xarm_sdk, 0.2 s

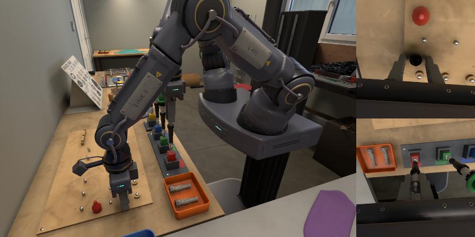R 377 94 964, 0 0 -100, -1 -100 0, 14. L 549 200 781, 0 0 -100, -1 -100 0, 37. Base. Camera 531 612 1230, -29 -84 -45, -94 33 0
right.set_servo_cartesian([377.2, 93.8, 963.9, 179.8, 0.3, -0.3])
right.set_gripper_position(105)
left.set_servo_cartesian([549.0, 199.5, 780.6, -180.0, -0.1, -0.6])
left.set_gripper_position(284)
base.move(0.0, 0.0, 0.0)

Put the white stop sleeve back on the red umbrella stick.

right.set_servo_cartesian([377.4, 93.9, 953.8, 180.0, 0.2, -0.3])
right.set_gripper_position(78)
left.set_servo_cartesian([548.6, 198.7, 779.7, -180.0, -0.1, -0.6])
base.move(0.1, 0.0, 0.0)
